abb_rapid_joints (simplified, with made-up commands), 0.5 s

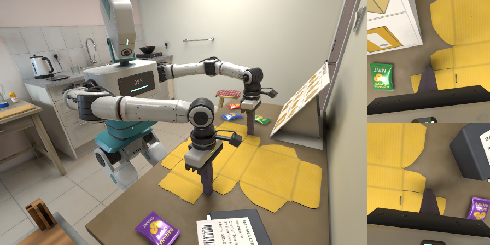R joints 99 15 -105 47 -76 84 27, 635 -169 13, 5 1 -100, 5 -100 -1, 0. L joints 96 27 -97 58 -86 88 33, 616 232 13, 5 1 -100, 4 -100 -1, 0. Torso joints 217. Camera 848 -503 451, -58 67 -45, 78 63 -7
T_ROB_R: MoveAbsJ [98.6,15.3,-104.9,46.5,-76.3,83.8,27.1], v10, fine, tool0;
T_ROB_R: g_MoveTo 0.0;
T_ROB_L: MoveAbsJ [96.1,26.9,-96.5,57.9,-85.7,87.6,33.3], v10, fine, tool0;
T_ROB_L: g_MoveTo 0.0;
Set_torso [217.3];

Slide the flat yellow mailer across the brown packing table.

T_ROB_R: MoveAbsJ [99.7,24.4,-105.6,57.5,-77.2,83.8,27.1], v100, fine, tool0;
T_ROB_L: MoveAbsJ [96.2,27.8,-96.3,69.1,-85.1,87.6,44.9], v150, fine, tool0;
